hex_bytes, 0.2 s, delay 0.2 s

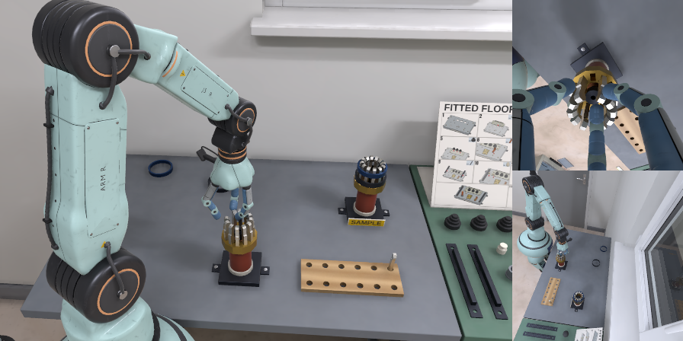R -58 708 757, -3 100 -3, 92 4 38, 31, tips 0 -37 146, 16 6 149, -15 7 150. Base. Camera 1755, 0 62 79, 100 1 0

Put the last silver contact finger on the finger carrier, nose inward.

77490876C7F37EC857B948008438007F08038018028007F4800800800
